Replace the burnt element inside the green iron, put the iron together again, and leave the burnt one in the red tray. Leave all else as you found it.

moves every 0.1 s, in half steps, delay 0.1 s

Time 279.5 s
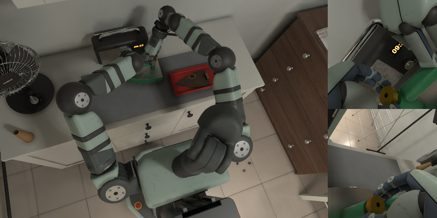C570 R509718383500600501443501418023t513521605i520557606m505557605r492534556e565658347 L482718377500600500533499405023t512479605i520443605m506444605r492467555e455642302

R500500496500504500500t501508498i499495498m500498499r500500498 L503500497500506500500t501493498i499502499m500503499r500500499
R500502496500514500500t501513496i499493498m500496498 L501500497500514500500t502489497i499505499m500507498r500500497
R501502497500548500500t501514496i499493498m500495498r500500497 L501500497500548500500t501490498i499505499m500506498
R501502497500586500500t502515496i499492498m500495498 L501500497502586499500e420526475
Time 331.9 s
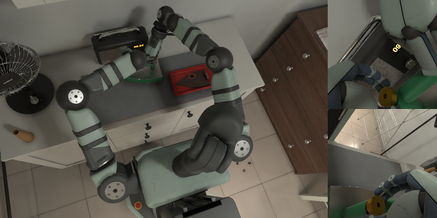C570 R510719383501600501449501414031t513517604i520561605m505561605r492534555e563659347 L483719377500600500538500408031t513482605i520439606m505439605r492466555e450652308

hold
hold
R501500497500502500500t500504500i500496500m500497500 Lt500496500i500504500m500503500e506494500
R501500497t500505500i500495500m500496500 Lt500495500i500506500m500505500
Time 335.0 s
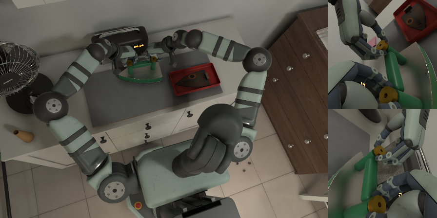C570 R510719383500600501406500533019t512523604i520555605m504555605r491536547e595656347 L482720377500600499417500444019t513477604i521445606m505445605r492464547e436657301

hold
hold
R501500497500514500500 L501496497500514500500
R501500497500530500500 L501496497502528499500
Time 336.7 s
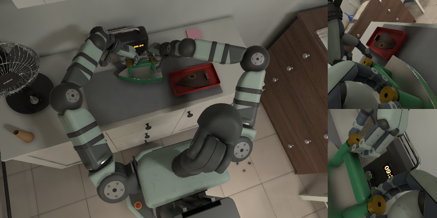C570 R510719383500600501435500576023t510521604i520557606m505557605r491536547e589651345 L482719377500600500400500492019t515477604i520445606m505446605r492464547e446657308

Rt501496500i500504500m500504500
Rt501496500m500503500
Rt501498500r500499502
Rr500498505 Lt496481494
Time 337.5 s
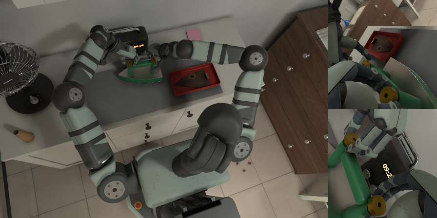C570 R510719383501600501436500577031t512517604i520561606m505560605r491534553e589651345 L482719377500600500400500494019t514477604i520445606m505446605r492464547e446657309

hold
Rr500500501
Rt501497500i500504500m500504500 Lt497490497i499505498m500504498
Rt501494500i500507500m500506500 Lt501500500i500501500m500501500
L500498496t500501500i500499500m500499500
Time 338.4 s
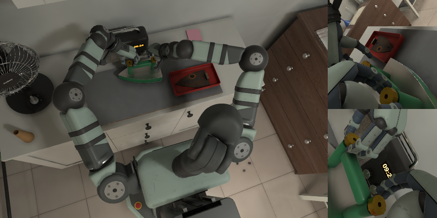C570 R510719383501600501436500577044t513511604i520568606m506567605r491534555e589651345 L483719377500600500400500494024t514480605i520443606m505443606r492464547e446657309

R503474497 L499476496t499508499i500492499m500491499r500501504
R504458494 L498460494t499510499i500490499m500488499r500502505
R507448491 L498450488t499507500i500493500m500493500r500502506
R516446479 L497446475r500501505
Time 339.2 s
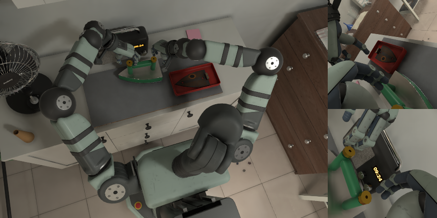C570 R518702373500600501436499577044t513511604i520568606m506567605r491534555e598643337 L482702365500600500400500493045t513490605i520432605m505432605r492466555e440647298

R526478460 L499478453e480488469
R515488477498500501500 L499488475e490494485
R507496491 L500494489e499498496
Le503500501
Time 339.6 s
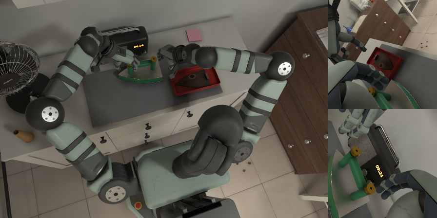C570 R521699367500600501436500577044t513511604i520568606m506567605r491534555e602642335 L482699359501600500400501494044t513489605i520432605m505432605r492466555e437645292

hold
L501500497501500502500
hold
hold
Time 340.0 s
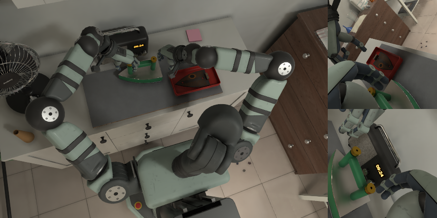C570 R521699367500600501436500577044t513511604i520568606m506567605r491534555e602642335 L482699359500600500400500494044t513489605i520432605m505432605r492466555e437645292

hold
hold
R500498500 L499500498
hold
hold
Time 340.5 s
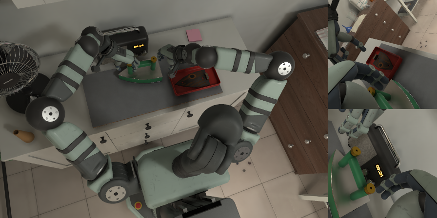C570 R521699368500600500436500577044t513511604i520568606m506567605r491534555e602642335 L482699359500600500400500494044t513489605i520432605m505432605r492466555e437645292

hold
hold
hold
hold
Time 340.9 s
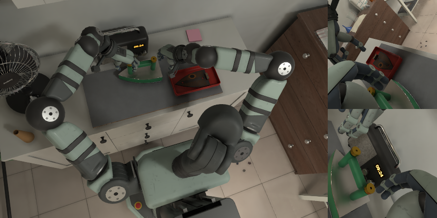C570 R521699368500600500436500577044t513511604i520568606m506567605r491534555e602642335 L481699359500600500400500494044t513489605i520432605m505432605r492466555e437645292

hold
hold
hold
hold
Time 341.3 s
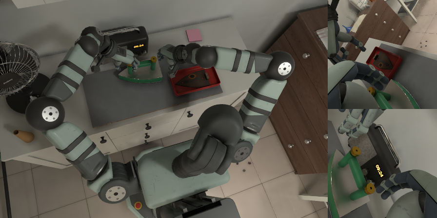C570 R521699368500600500436500577044t513511604i520568606m506567605r491534555e602642335 L481699359500600500400500494044t513489605i520432605m505432605r492466555e437645292

done
